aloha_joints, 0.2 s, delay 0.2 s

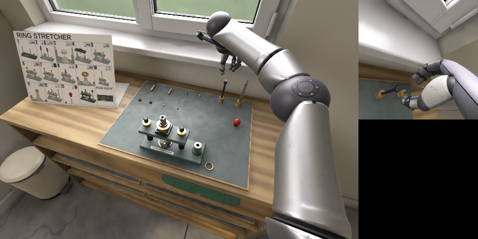R joints 113 31 67 50 75 91 -97, 640 -318 985, 0 0 -100, 35 -94 0, 35, tips 13 14 105, 20 61 106, 5 62 105, -8 34 55. Torso joints 667. Base. Head -12 49. Camera 128 -18 1337, 65 -14 -75, -21 -98 0
[1.971, 0.544, 1.164, 0.866, 1.306, 1.586, -1.690, 0.43, 0.013, 0.014, 0.105, 0.020, 0.061, 0.106, 0.005, 0.062, 0.105, -0.008, 0.034, 0.055, 0.667, 0.000, 0.000, 0.000, -0.211, 0.847]

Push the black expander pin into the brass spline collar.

[1.907, 0.548, 1.148, 0.866, 1.296, 1.522, -1.653, 0.36, 0.013, 0.018, 0.104, 0.020, 0.058, 0.105, 0.005, 0.059, 0.105, -0.009, 0.034, 0.056, 0.667, 0.000, 0.000, 0.000, -0.211, 0.847]
